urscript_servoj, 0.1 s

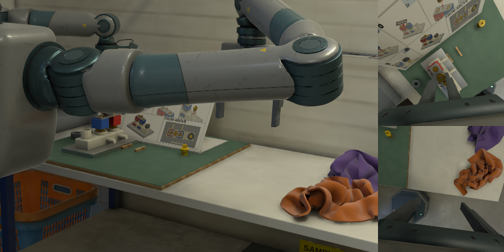R joints 116 78 -91 124 -72 107 -131, 417 -434 220, 0 0 -100, 0 -100 0, 128. L joints 99 31 -93 97 -82 90 -142, 623 132 127, 0 -1 -100, -47 -88 1, 26. Torso joints 545. Base. Camera -775 -967 495, 84 49 -23, 51 -86 4
servoj([2.0173, 1.3613, -1.5817, 2.1642, -1.2479, 1.8663, -2.2893]) # right
rq_move(0) # right
servoj([1.7282, 0.5340, -1.6235, 1.6848, -1.4347, 1.5724, -2.4828]) # left
rq_move(202) # left
set_torso([0.545])
set_base([0.000, 0.000, 0.0000])

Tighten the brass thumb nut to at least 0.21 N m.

servoj([1.7284, 0.5350, -1.6232, 1.6852, -1.4345, 1.5745, -2.4915]) # left
rq_move(176) # left
set_base([0.000, 0.000, 0.0001])
